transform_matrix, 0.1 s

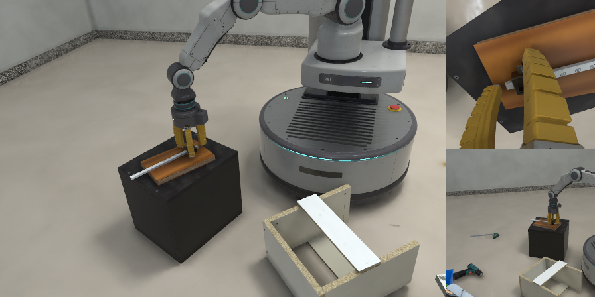R 435 -382 305, 0 0 -100, 84 -55 0, 57. Camera 1286 129 937, -76 -36 -55, -38 92 -8
matrix: 0.550 0.835 -0.002 0.435 0.835 -0.550 0.002 -0.382 0.001 -0.003 -1.000 0.305; gripper: 0.057

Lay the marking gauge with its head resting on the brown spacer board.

matrix: 0.550 0.835 -0.001 0.432 0.835 -0.550 0.002 -0.380 0.001 -0.003 -1.000 0.342; gripper: 0.097
